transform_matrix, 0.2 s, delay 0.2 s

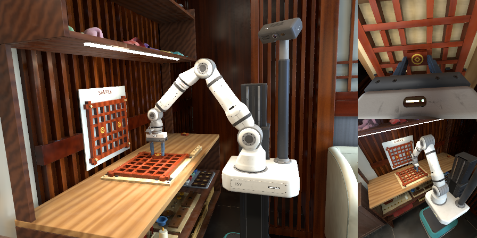R 69 -505 44, 0 0 -100, 6 -100 0, 52. Base. Camera 1335 142 455, -92 -37 -15, -37 93 -5
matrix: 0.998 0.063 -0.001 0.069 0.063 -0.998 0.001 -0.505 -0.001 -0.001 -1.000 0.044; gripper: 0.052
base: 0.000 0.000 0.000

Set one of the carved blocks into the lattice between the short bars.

matrix: 0.998 0.063 -0.001 0.069 0.063 -0.998 0.000 -0.506 -0.001 0.000 -1.000 0.031; gripper: 0.042
